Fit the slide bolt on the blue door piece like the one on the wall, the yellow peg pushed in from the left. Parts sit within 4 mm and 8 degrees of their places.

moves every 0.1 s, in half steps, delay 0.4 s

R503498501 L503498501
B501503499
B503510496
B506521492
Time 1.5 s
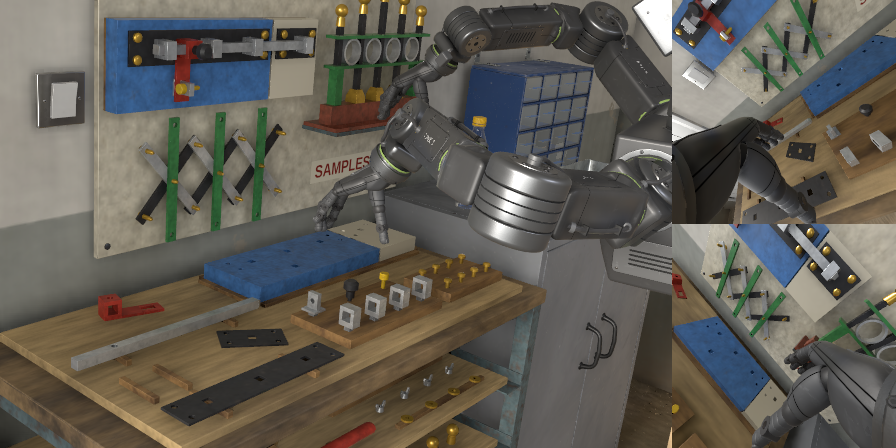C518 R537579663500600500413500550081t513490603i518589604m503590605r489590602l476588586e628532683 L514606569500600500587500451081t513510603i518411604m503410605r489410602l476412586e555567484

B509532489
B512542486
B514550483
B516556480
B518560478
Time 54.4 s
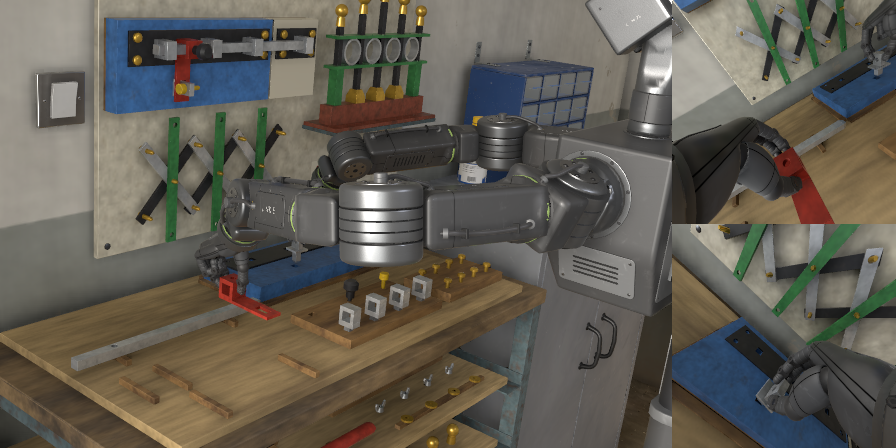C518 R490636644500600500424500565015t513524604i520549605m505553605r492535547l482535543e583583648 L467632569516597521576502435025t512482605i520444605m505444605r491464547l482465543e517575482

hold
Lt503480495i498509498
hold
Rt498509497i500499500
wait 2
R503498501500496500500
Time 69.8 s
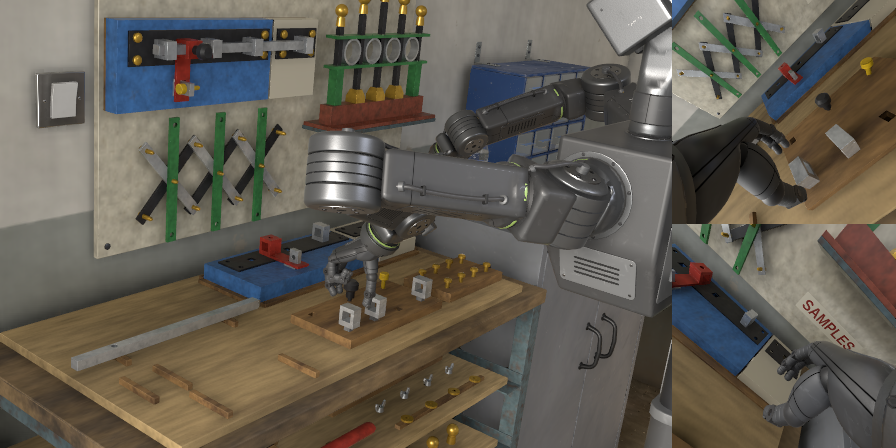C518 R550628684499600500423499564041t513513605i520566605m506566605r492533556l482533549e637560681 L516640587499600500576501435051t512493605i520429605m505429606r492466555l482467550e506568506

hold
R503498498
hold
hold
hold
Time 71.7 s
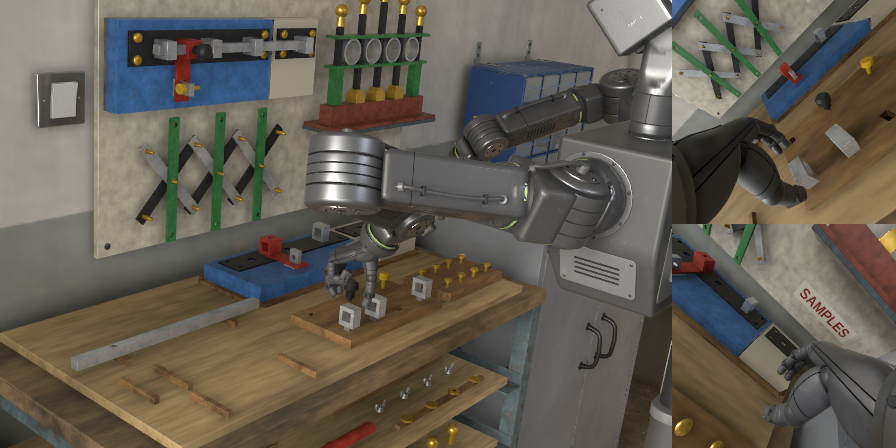C518 R558630683500600499424500565041t513513605i520566605m506566605r492533556l482533550e647562682 L516641587499600500576501435048t512491605i520430605m505430606r492466555l482467550e506569506

Lt500496500i500505500m500506500
Lt500496500i500505500m500506500
Lt500496500i500505500m500506500
Lt501500500i500505500m500501499
Lt500499500i500501500m500502499
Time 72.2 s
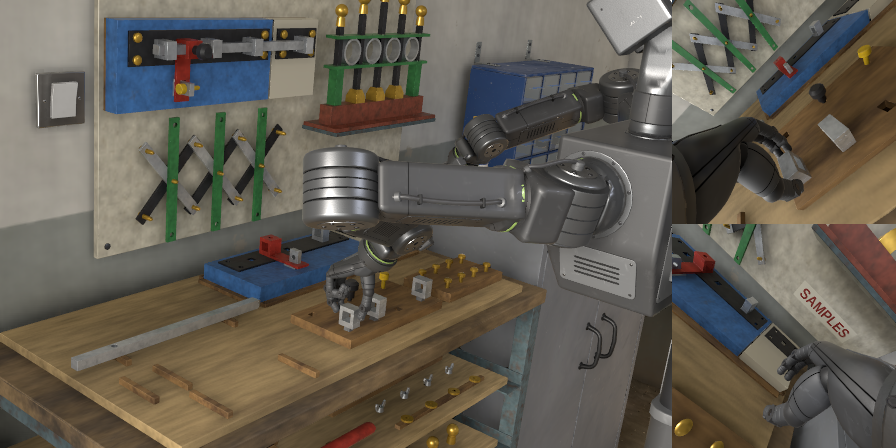C518 R558630683500600499424500565041t513513605i520566605m506566605r492533556l482533550e647562682 L515646587500600501576501435033t512485605i520439605m505440606r492466555l482467550e506574506

Lt500493499i499502500m500504499l500500499
Lt501488498i499503499m500506499r500500498l500500498
Lt501487497i499505498m500506498
Li499506498m500508497r500500498l501500498
Lr500500498l501499498
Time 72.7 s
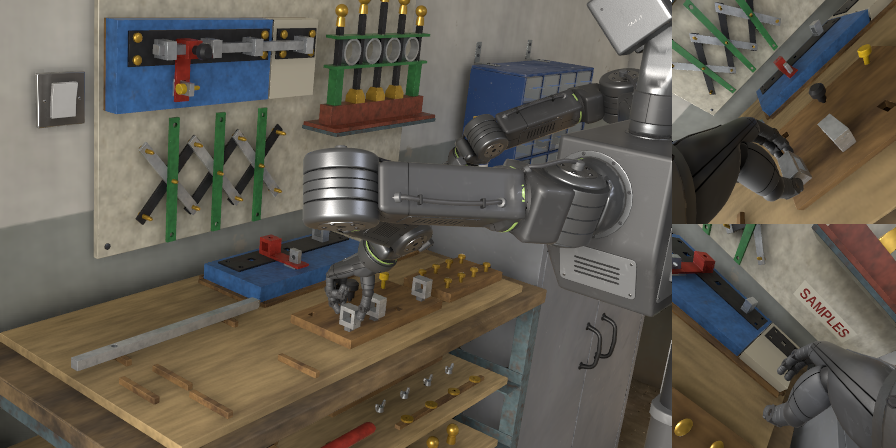C518 R558630684500600499424500565041t513513605i520566605m506566605r492533556l482533550e647562682 L515646587500600501576501435028t513484605i521443606m505443606r492466555l482467550e506574506

Lr500500498
Lt500488498r500500498l500500498
hold
Lr500500498l500500498
hold
R503500498t500501500 L502496499r500500498l500500498
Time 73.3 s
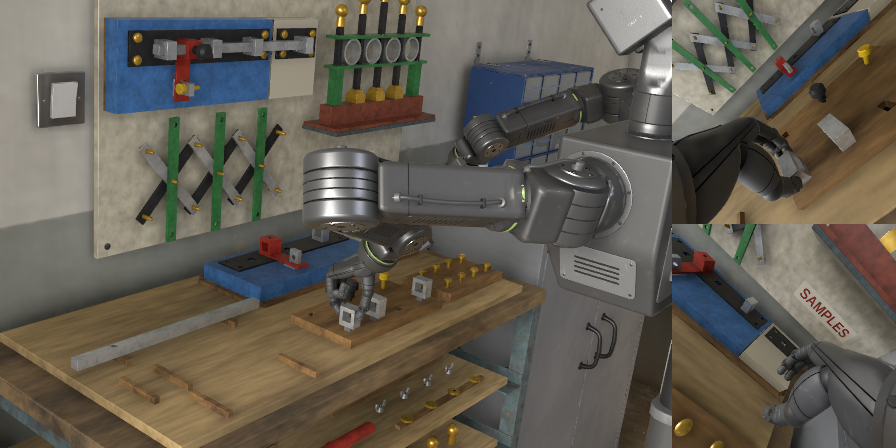C518 R558630683500600499424500565041t513513605i520566605m506566605r492533556l482533550e647562682 L515647586500600501576501435026t513482604i520443605m505444606r492466551l482466546e506574506

R510502490t500506499i500497500m500498500r500500499 L502480499
R520508479501500502500t500501500i500499500r500501500 L500460500
R535526464504500502500 L495436507r500499499l500499499
R546548452 L486422520
R551564448504500502500e526552508 L465430548
R549568449502500503500e523552508 L439450579
R538564462502500503500 L421470603i500505499r499499499l500499500
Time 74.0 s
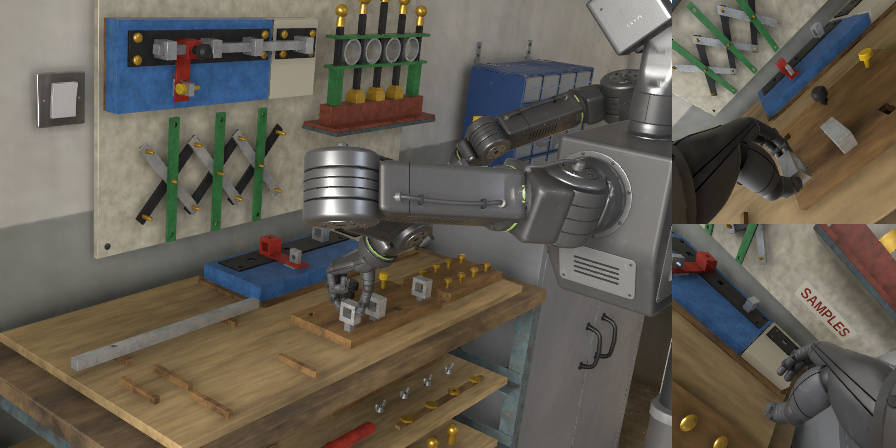C518 R559630682500600500424500564036t513515604i520564605m506565605r492534555l482533550e648562682 L515644587500600501576501435026t513482605i520444605m505444606r492466549l482466543e506573505

R526552473 L412484615e486478600
R514534485 L408490620e490484607
R508518491 L408494620e495490611
L406494621
L405494619
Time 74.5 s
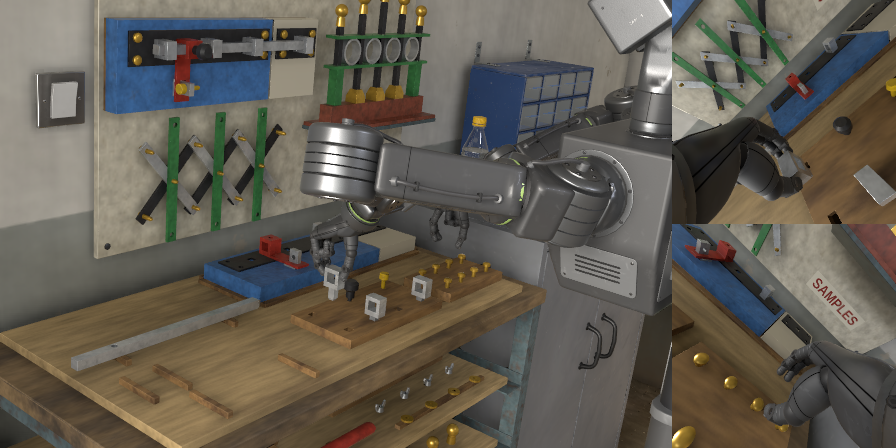C518 R567642673498600502424497565038t513514605i520565605m506564605r492534556l482533550e652570683 L506633598500600500576500435026t513482605i520444605m505444606r492465547l482465543e505567511

L405496619
L405496619
L408498617e525530627
L415500609
L433508587502500503500
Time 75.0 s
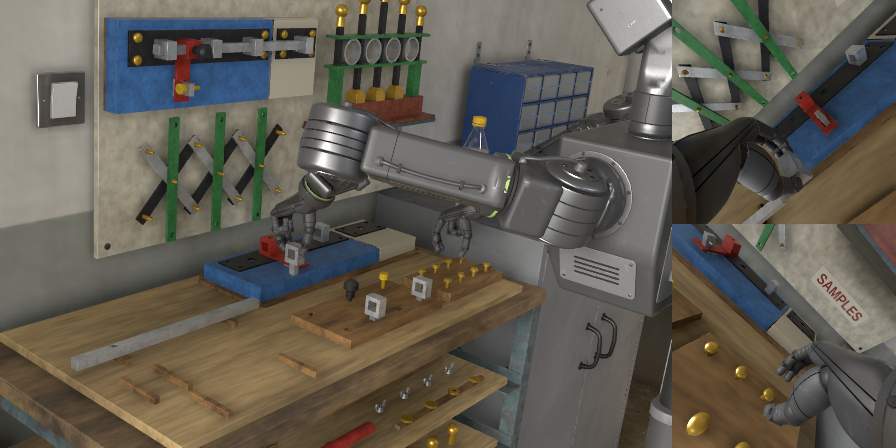C518 R568645672497600502424497564038t513514605i520565605m506564605r492534556l482533550e652573684 L488632622500600500576500435026t513482605i520444605m505444606r491464547l482465543e504565532

L453516562
L472518535
hold
hold
hold
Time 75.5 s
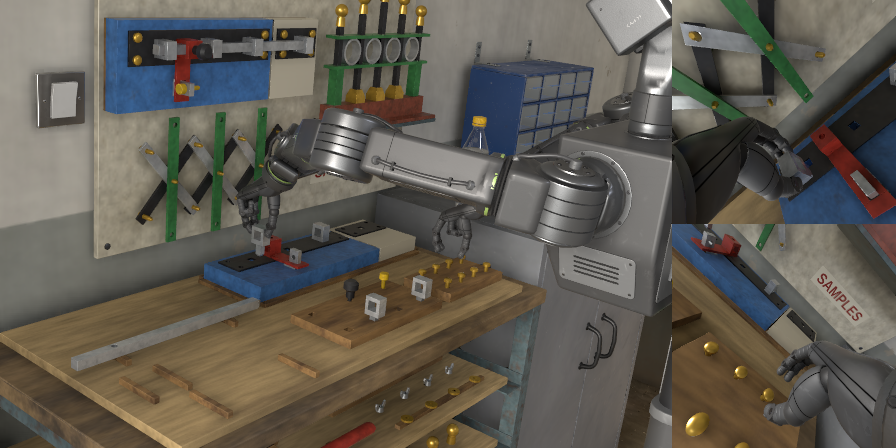C518 R568645672497600502424497564038t513514605i520565605m506564605r492534556l482533550e653573684 L472633643501600500576499435026t513482605i520444605m505444606r491464547l482465543e508570554

hold
hold
hold
hold
hold
hold
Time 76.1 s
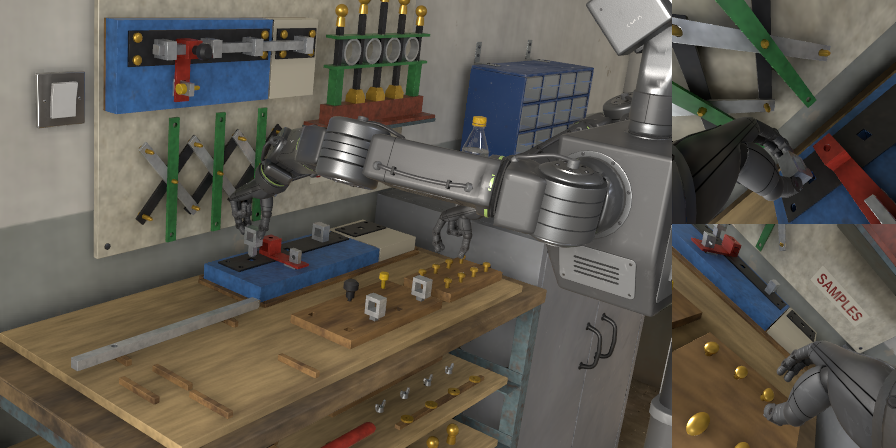C518 R568645672497600502424497564038t513514605i520565605m506564605r492534556l482533550e653573684 L469635646499600500576501435026t513482605i520444605m505444606r491464547l482465543e511574560

hold
L501496495
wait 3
Lm499506498r500499500
hold
hold
L501500497499504498500
L499504498500506496500
L499510498
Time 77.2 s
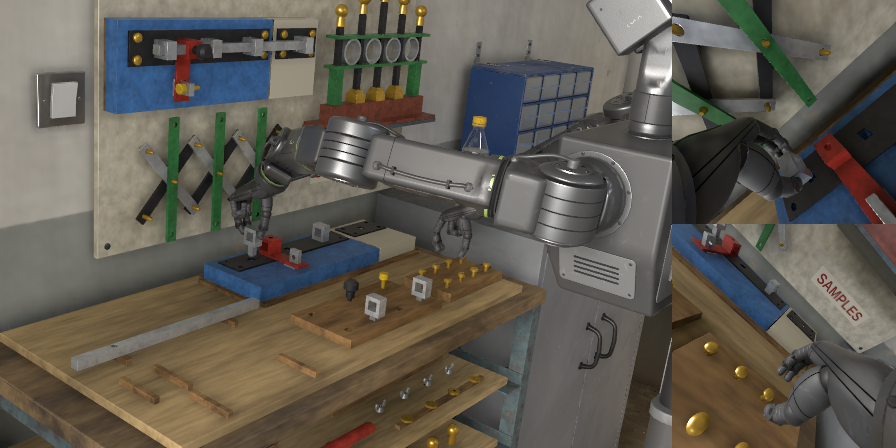C518 R568645672497600502424497564038t513514605i520565605m506564605r492534556l482533550e653573684 L469635646499600500576501435026t512482605i520444605m505444606r491464547l482465543e510574560

L501514497
L501520497
L502524496
L502528496
L502530496
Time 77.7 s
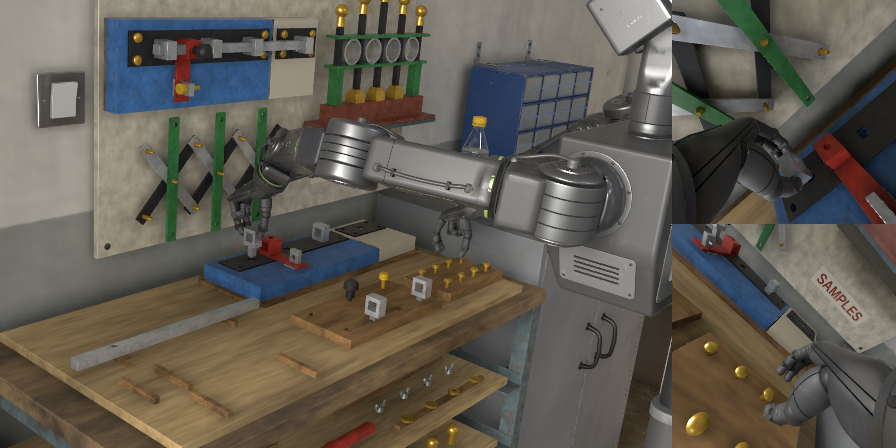C518 R568645672497600502424497564038t513514605i520565605m506564605r492534556l482533550e653573684 L469636646501600500575500434026t512482605i520444605m505444606r491464547l482464543e511575560

L501522497
L501512497
hold
L502500496
hold
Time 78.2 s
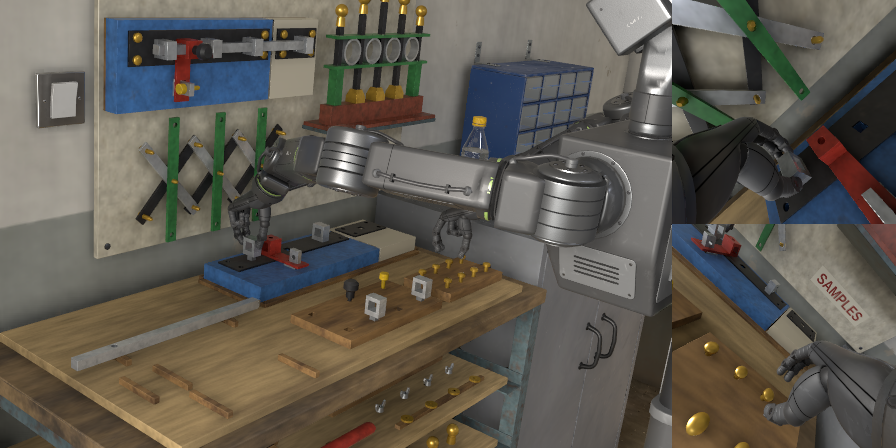C518 R568645672497600502424497564038t513514605i520565605m506564605r492534556l482533550e653573684 L469641646501600500574499433026t512482605i520444605m505444606r491464547l482464543e511578561

hold
hold
hold
R501508497t500505500i500495500m500495500 Lt500494499i500503499m500503499
R501520497 Lt500501500i500501500m500501500
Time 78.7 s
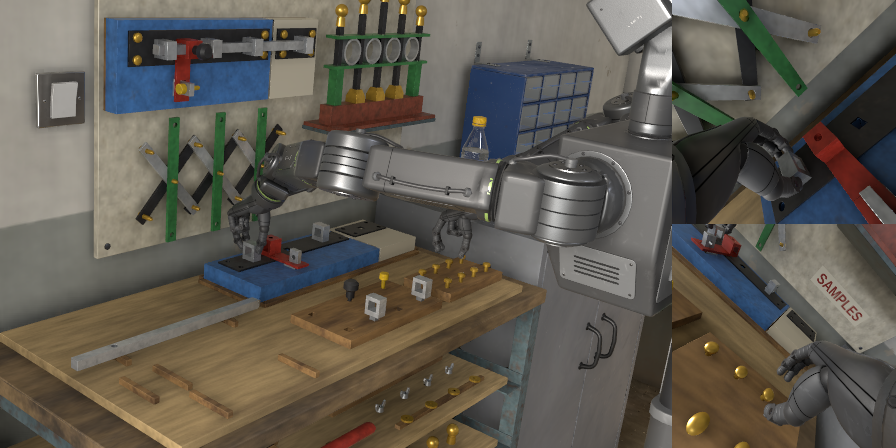C518 R568645672497600502424497564038t513514605i520565605m506564605r492534556l482533550e653573684 L469643646501600500574499433026t512482605i520444605m505444606r491464547l482464543e511579561

R501528497t500505500i500495500m500495500 Li500499500m500499500
R501528497t500505500i500495500m500495500 Lt500501500i500498500m500498500
R501520497t500505500i500495500m500495500 Lt500501500i500497500m500497500
Rt500505500i500495500m500495500 Lt500502500i500497500m500497500
R501504497t500505500i500495500m500495500 Lt500505500i500493500m500492500r500502502l500502502
Rt500505500i500495500m500495500 Lt500503500r500501502l500501502
Rt500505500i500494500m500495500 Lt500501500r500501505l501502504
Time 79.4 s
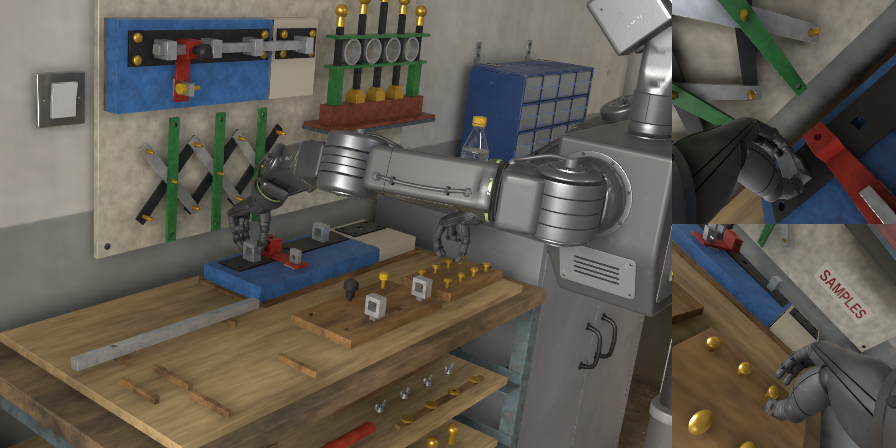C518 R568649672497600502424497564026t513520605i520558605m506558605r492534556l482533550e652575684 L469643646501600500574499433029t512484605i521443605m505443606r491464547l482464543e511579561

Rt500506500i500494500m500495500 Li499498500r500501504
Rt500503499i499498499m500499499 Ll500500502
Rt501508497i499498498m499498498r500500499l500500499 Lr500500502l500500501
R502496499t501512496i499496498m499497498r500500497l500500498 L501496497t500502500i500498500m501498499r500500502l500500501
R501482497t501511497 L502480496t500505500i500494500m501494499l500500501
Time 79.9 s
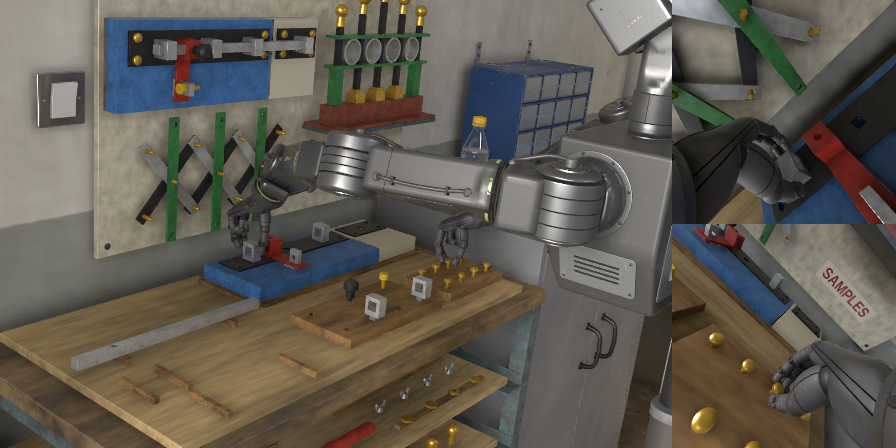C518 R568650672497600502424497564012t513526605i520551606m506550605r492534556l482533550e651576684 L469643646501600500574499433041t512488605i521435605m505434606r491465550l482466545e511579561

R499464498r500500498l500500498 L506460494r500500502l500500501
R496442500t501509497r500500498l501500498e505468497 L528452477m500497500l500500501e486456471
R487430505i498494498r500500498 L554454457
R461434520m500496498r500500498l500500498 L580468435l501500501
R430446538 L599482420500498500500
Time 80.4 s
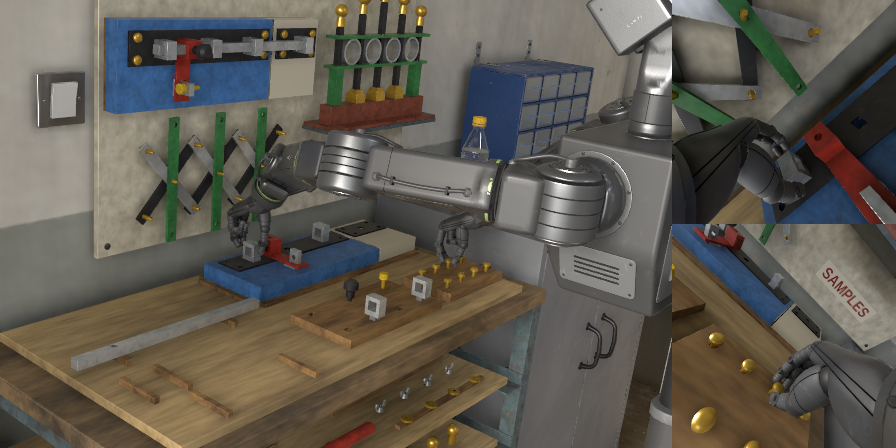C518 R568650672497600502424497564009t513528604i520550605m505550605r492534553l482533548e651575684 L469642646501600500574499433045t512489605i520432605m505432605r492466554l482467548e511579561

R404464553t500508498i499494498r500500498l500500498e424474496 L609492412
R388480562e406482494 L611498408500498500500e485468418
R381488566m500497499r500500498l500501498e399490489 L614500409
R379492567e394498485 L615500408
R379494567e391508480 L617500407
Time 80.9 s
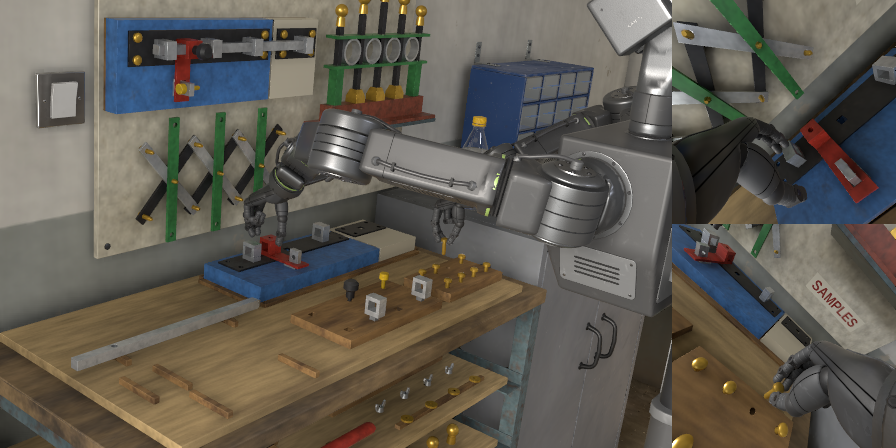C518 R564639675497600502424497564009t513528604i520550605m505550605r492534551l482533545e650569683 L478635638500600501575500433051t512492605i520428605m506428605r492466556l482467549e507570550

R381496566t501509497r499501499l500501499e390512473 L617500407
R383496565 L615500408500498500500
R392500560 L614500409
R415508549 L611504413
R443518533r500501499 L604510419e499508478
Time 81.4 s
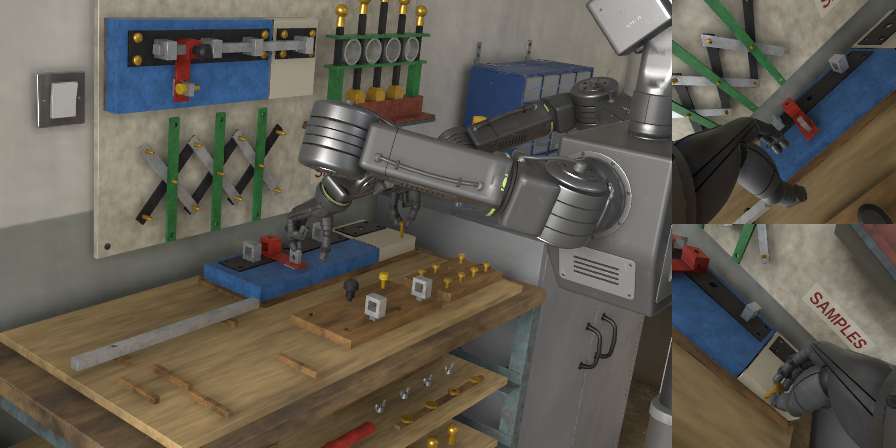C518 R542637688498600501424498564009t512528605i520550605m505550605r492534548l482534543e632567681 L499635622500600501575501434051t512492605i520428605m506429605r492466556l482467550e504565535

R469518518 L580524438497500499500
R486512508 L553532460
L529528479
hold
hold
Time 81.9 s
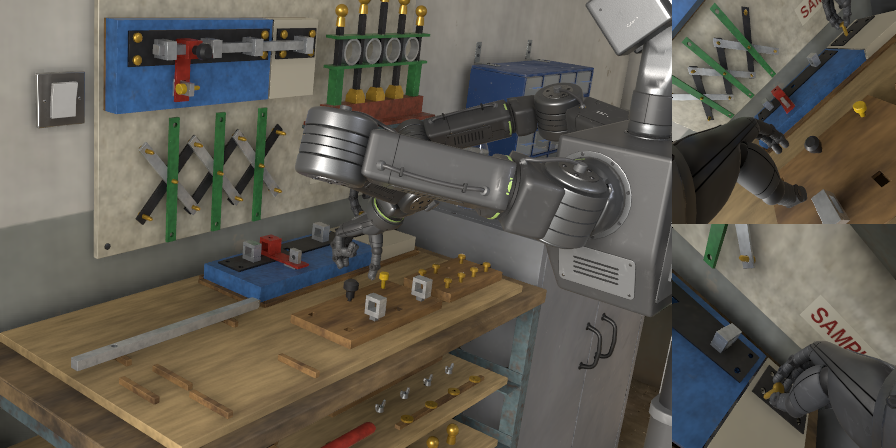C518 R522637698498600501423498564009t512528604i520550605m505550605r491535547l482535542e614572676 L520635605499600502576502435051t512492605i520428605m505429605r492466556l482467550e504565526

L503502498
hold
L502500499
hold
hold
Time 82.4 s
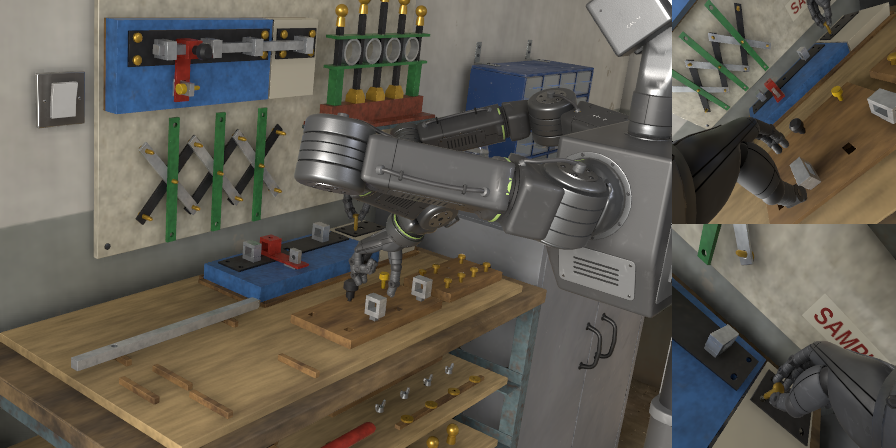C518 R520639700497600502424497564009t512528604i520550605m505550605r491536547l482535542e612574675 L527640600499600501576501435051t512492605i520428605m505429605r492466556l482467550e504568526

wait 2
R505500497502500503500
R507502496504500507500
R507508496505500509500
R507512496504500507500
R505518497
R503524498
R502532499501500502500e493514495
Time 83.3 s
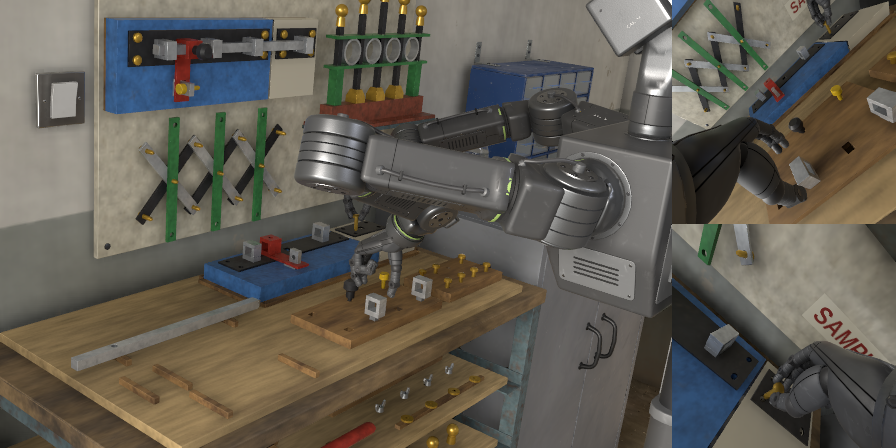C518 R521639700496600503424495564009t512528604i520550605m505550605r491536547l482535542e613574675 L527640600499600501576501435051t512492605i520428605m505429605r492466556l482467550e503568527

R502534499
R502526499
hold
hold
hold
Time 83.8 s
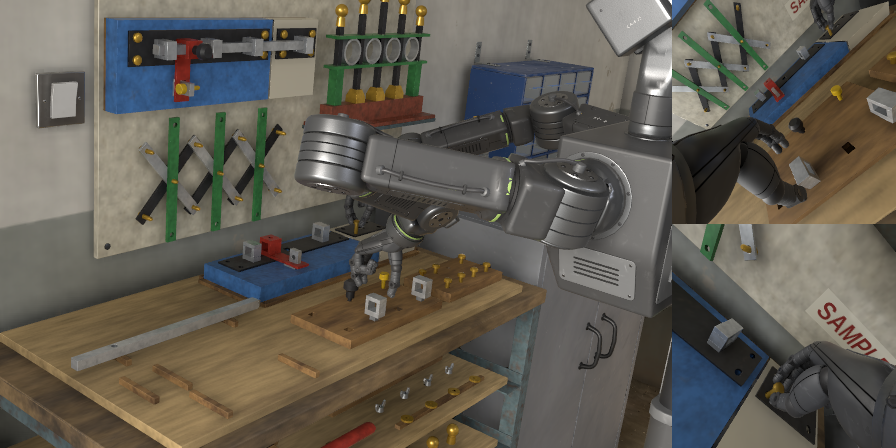C518 R521643699493600505424492564009t512528604i520550605m505550605r491536547l482535542e613575676 L527640600499600500576501435051t512492605i520428605m505429605r492466556l482467550e503568527

R503500498
hold
Rt500506498i499496499m500497499 L502502499t500499500i500503500m500503500
Rt500502500i500499500m500499500 L502512499t500496500i500505500m500505500
Rt500499500i500501500m500501500 L504526500500498500500i500505500m500505500
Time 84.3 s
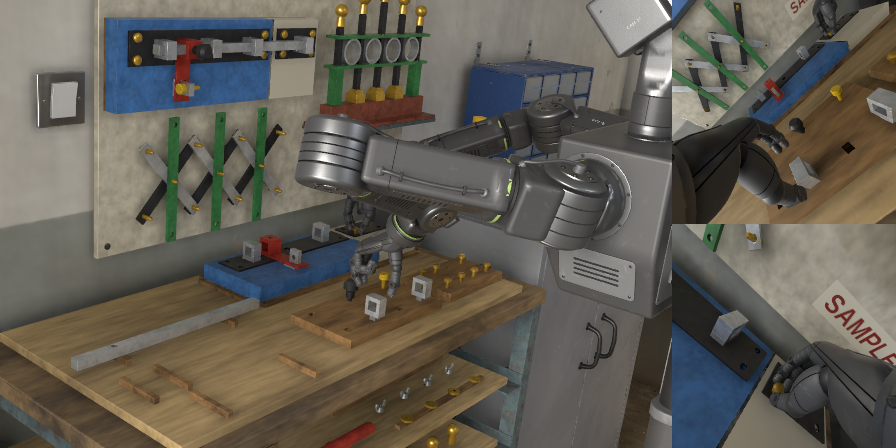C518 R521646699493600505424491564009t512528604i520550605m505550605r491536547l482535542e613577675 L527640600499600501576501435051t512492605i520428605m505429605r492466556l482467550e504568526

Rt500499500i500501500m500501500 L504534500t500496500i500505500m500505500
Rt500498500i500502500m500502500 L504536500t500496500i500505500m500505500
Rt500498500i500503500m500503500 L504526500t500496500i500505500m500505500
Rt500495500i500506500m500506500r500499501l500500501 L503516498t500496500i500505500m500505500
Rt501495500i500506500m500506500r500498503l500499503 L502506499t500495500i500505500m500505500
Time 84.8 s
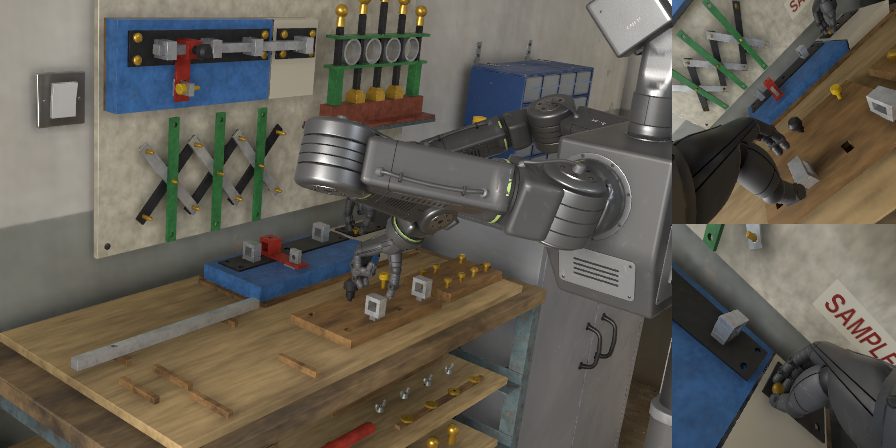C518 R521647699493600505424491564011t512527605i520551606m505550605r491536547l482535542e613577675 L527641600499600500576501435044t512490605i520433605m505433605r492466556l482467550e503569527

Rr500499505l500498505 Lt500495500i500505500m500505500
Rl500499503 Lt500495500i500505500m500505500
Rr500500502 Lt500499500i500501500m500501500
Rr500500502l501500501 Lt501494498i500502499m500502499r500500499
Lt501489497i500504498m500504498r500500497l500500498
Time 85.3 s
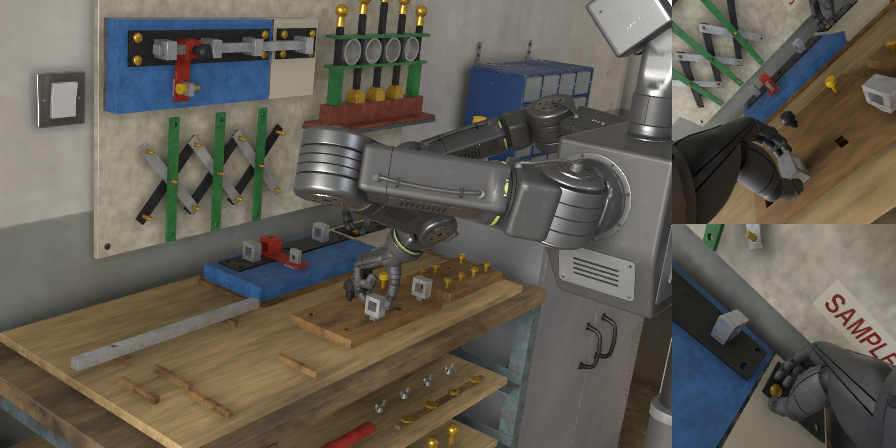C518 R521647699493600505424491564022t512522605i520557606m505556605r492534548l482535543e613577675 L527646600499600500576501435031t512484605i520440605m505441605r492466556l482467550e503572529

Rr500500502l500500501 Lt501488497i499505499
Rr500500502l500500501 Lm499505498
Rl500500501 Li499506499r500500498l501500498
Rr500500502l500500501 L501500502r500500498
Rr500500501l500500501 Lr500500498l500500498
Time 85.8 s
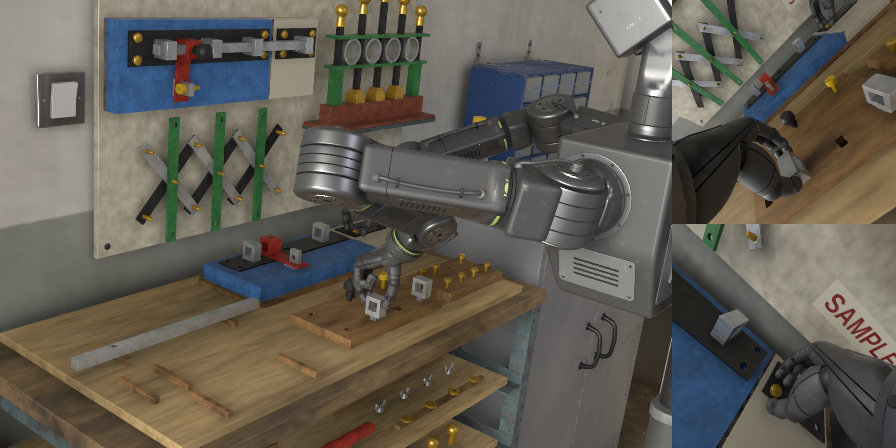C518 R521647699493600505424491564026t513520605i520559606m505558605r492534553l482533547e613577675 L527646600499600500576501435026t513481604i520442605m506443605r492466555l482467549e503573529

hold
Rl501500501 Lt500490498r500500498l500500498
hold
hold
R507480496t500495500i500505500m500505500 L502480499r500499498l500499499e501484497
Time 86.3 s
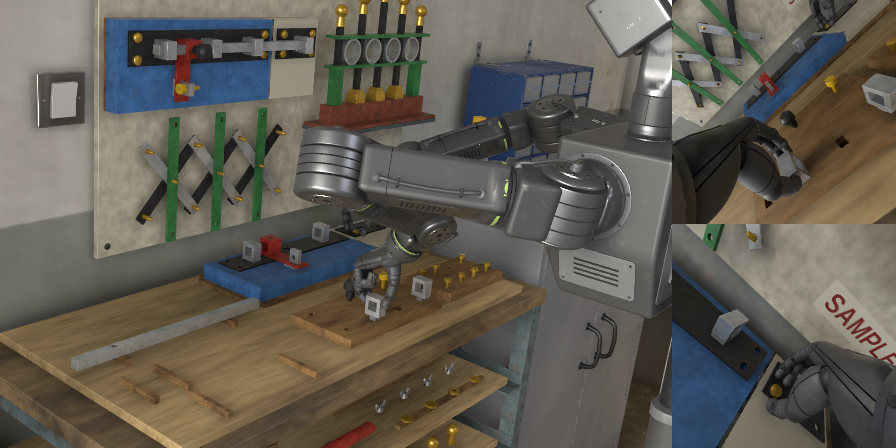C518 R521647699493600505424491564026t513520605i520559606m505558605r492534555l482533549e613577675 L527646600499600500576501435026t513481604i520442605m505443605r492466551l482467546e503573529

R518466487t500494500i500506500m500507500 L502458499e502472492
R548462470m500505500 L502428499e505452485
R578472451499500498500 L501406502e510428485
R604484436 L489394520e516414495
R618492428498500497500 L471396547e518416508
